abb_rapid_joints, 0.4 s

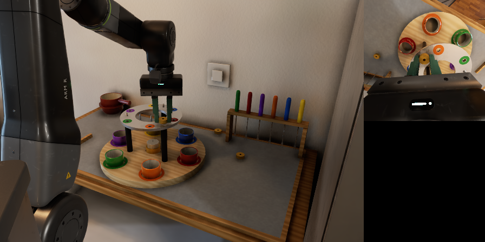R joints 29 21 91 0 68 164, 398 -266 176, 0 0 -100, 23 97 0, 24. Torso joints 462. Base. Camera -337 -146 511, 88 -21 -42, -23 -97 -1
MoveAbsJ [29.4,21.2,90.8,-0.1,67.8,164.2], vmax, fine, tool0;
g_MoveTo 24.1;
Set_torso [462.2];
Set_base [0.0,0.0,0.0];

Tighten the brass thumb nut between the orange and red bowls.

MoveAbsJ [29.2,21.2,91.0,-0.6,67.8,165.5], vmax, fine, tool0;
g_MoveTo 39.1;
Set_base [0.1,0.2,0.0];
